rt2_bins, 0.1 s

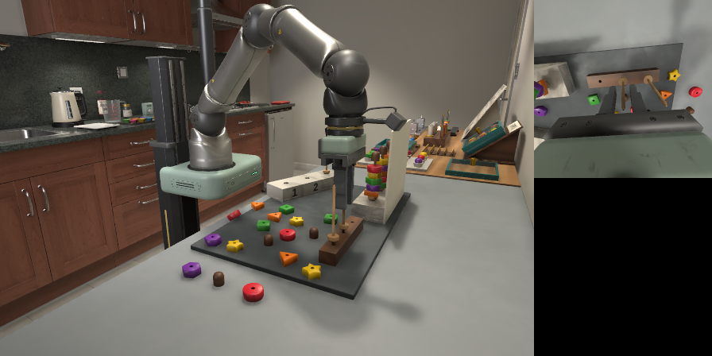R 597 -313 97, 5 -4 -100, -3 -100 4, 24. Base. Camera 761 -892 314, -47 84 -28, 87 49 -2

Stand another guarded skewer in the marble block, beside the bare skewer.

0 128 128 128 128 128 128 255 128 128 128
